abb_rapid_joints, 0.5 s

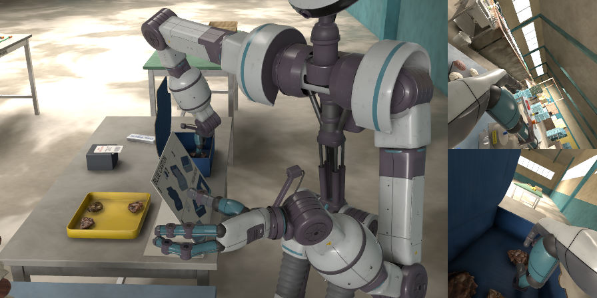R joints 1 99 -110 106 6 -42 -129, -275 -815 33, -2 -23 -97, -75 -64 17, 32, tips 24 23 135, 23 95 141, 9 55 79. L joints 17 13 -3 130 38 -46 84, 633 90 452, 41 -91 11, -91 -40 8, 119, tips 21 13 152, 30 -130 154, 6 -130 154. Torso joints 564. Base. Camera 1191 737 942, -67 -64 -39, -69 73 -1
T_ROB_R: MoveAbsJ [1.1,99.4,-110.3,105.5,6.5,-42.1,-129.2], vmax, fine, tool0;
T_ROB_R: g_MoveTo 32.2;
T_ROB_R: Set_thumb [24.1,22.6,135.3];
T_ROB_R: Set_index [23.2,95.1,141.3];
T_ROB_R: Set_middle [8.9,55.3,79.0];
T_ROB_L: MoveAbsJ [16.8,12.5,-2.8,129.5,38.4,-46.1,84.2], vmax, fine, tool0;
T_ROB_L: g_MoveTo 119.0;
T_ROB_L: Set_thumb [21.4,13.5,151.9];
T_ROB_L: Set_index [29.9,-129.6,153.6];
T_ROB_L: Set_middle [5.8,-130.1,154.5];
Set_torso [564.0];
Set_base [0.0,0.0,0.0];

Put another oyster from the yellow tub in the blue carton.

T_ROB_R: MoveAbsJ [-0.2,112.4,-104.5,119.0,20.0,-48.0,-140.8], vmax, fine, tool0;
T_ROB_R: g_MoveTo 39.6;
T_ROB_R: Set_thumb [21.4,17.3,144.5];
T_ROB_R: Set_index [22.3,98.9,146.2];
T_ROB_R: Set_middle [8.9,54.8,91.8];
T_ROB_L: MoveAbsJ [17.1,12.5,-2.8,129.7,38.4,-46.3,84.2], vmax, fine, tool0;
T_ROB_L: Set_thumb [21.3,13.5,151.9];
Set_torso [563.0];
Set_base [0.0,0.2,0.0];
